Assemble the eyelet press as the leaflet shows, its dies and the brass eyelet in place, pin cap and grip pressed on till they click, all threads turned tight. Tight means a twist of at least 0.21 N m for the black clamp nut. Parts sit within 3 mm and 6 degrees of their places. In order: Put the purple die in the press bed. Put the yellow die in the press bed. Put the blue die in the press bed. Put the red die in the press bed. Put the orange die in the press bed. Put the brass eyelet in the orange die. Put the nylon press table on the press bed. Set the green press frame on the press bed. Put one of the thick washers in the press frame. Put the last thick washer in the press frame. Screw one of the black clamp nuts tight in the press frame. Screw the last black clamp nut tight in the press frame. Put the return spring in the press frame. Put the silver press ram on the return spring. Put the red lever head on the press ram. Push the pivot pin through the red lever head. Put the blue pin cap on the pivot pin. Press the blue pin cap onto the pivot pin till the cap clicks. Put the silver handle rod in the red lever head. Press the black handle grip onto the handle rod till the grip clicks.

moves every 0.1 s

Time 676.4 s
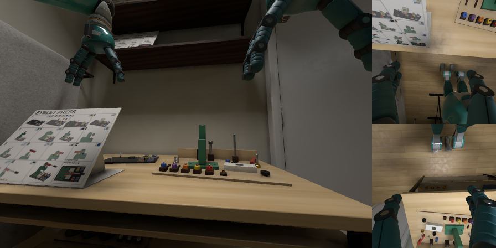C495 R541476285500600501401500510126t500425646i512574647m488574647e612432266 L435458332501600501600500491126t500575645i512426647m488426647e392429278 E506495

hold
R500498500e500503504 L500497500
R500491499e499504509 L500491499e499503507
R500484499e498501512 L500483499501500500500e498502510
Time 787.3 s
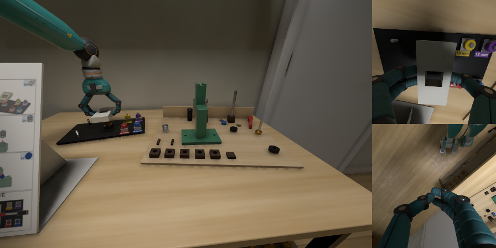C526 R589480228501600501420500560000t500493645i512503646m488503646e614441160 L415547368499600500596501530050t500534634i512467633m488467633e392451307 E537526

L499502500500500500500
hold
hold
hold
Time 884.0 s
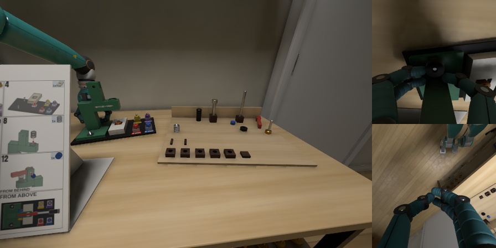C526 R589481227501600501420500560000t500493645i512503646m488503646e614441160 L403557370502599484599500513027t500522629i512477630m488478631e394469311 E537526

L514500514505500501500t500499500
L506500521510501501500t500501500i500503500e503498503
L501501523511501500500i500508498e502496501
L500500519509501500500i500509498m500502500
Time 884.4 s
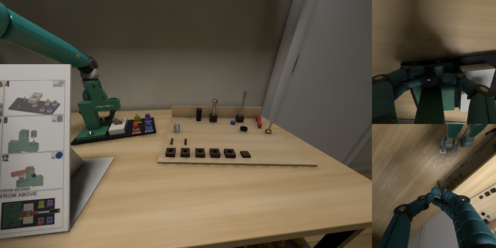C526 R589480228501600501420500560000t500493645i512503646m488503646e614441160 L403556378500600496599501513031t500522629i512477631m488472632e395469312 E537526

Lm500506499
L504501505i500501500m500508498
L504501502501500499500i500499500m500510498
Lm500511497
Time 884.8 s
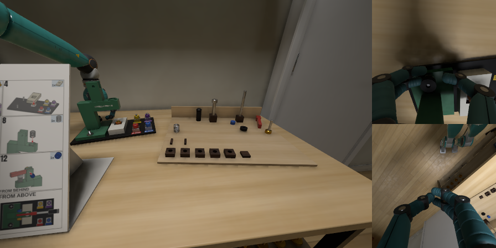C526 R589480228501600501420500560000t500493645i512503646m488503646e614441160 L403556379500600499599500513030t500523629i512479630m488472632e395468312 E537526

Li500498500m500512497
L497501500m500512496
L484501497m500513496
L482501492497500500500
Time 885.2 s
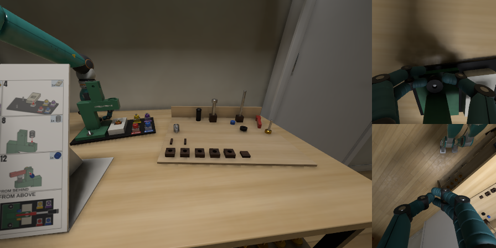C526 R589480228501600501420500560000t500493645i512503646m488503646e614441160 L399557378500600498599500512026t500523629i512478630m488483629e394468311 E537526

L492500487493500500500m500503499
L499501481490500499500t500499500m500496502
L498501477489500499500t500497499m500494502
L502500481492500500500t500495499
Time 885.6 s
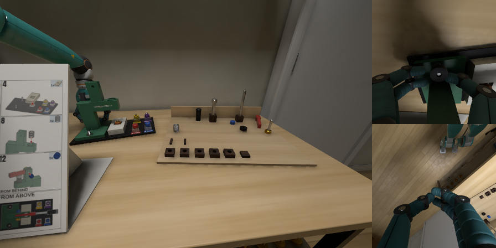C526 R589480228501600501420500560000t500493645i512503646m488503646e614441160 L399557371502599485599500513030t500526631i512478630m488481630e394469311 E537526

L515500492496500500500m500497501
L521500505501500500500t500496499
L514501515506500501500t500500499
L506500521510500501500t500501500i500503500m500499500
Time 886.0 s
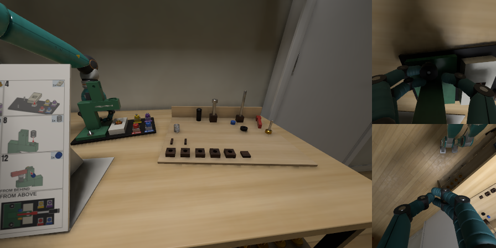C526 R589480228501600501420500560000t500493645i512503646m488503646e614441160 L404557373500599489599501513030t500522629i512471632m488478631e395469312 E537526

L501501523511501500500i500508498
L493500518509501500500i500509498
L481501508m500506499
L480501496499500500500i500501500m500507498
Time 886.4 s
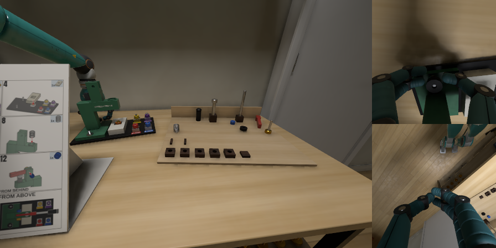C526 R589480228501600501420500560000t500493645i512503646m488503646e614441160 L399557378500600498599500513028t500523629i512480630m488477631e394469311 E537526

L492500486494500499500i500499500m500503499
L500500480490500499500m500501500
L498501477489500499500
L502500482492500500500t500495498i500499500m500499500
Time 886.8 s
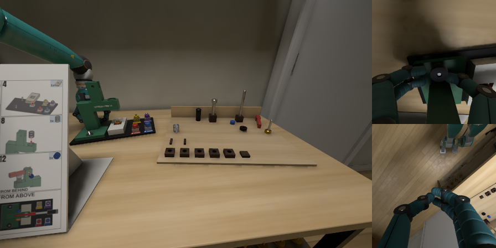C526 R589480228500600501420500560000t500493645i512503646m488503646e614441160 L399557371502599486599500513031t500527631i512479630m488479630e393469311 E537526

L515500492495500500500t500494498
L521500504500501500500t500495498
L514501515506501501500t500499500
L506500521510500501500t500501500
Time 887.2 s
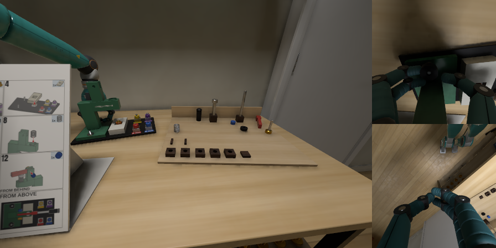C526 R589480228501600501420500560000t500493645i512503646m488503646e614441160 L404557373500599489599501513030t500521629i512471632m488478630e395469312 E537526

L502500523511500500500i500507498
L493500518509501500500i500509498m500502500
L481501508i500505499
L481501496499500500500i500501500m500507499
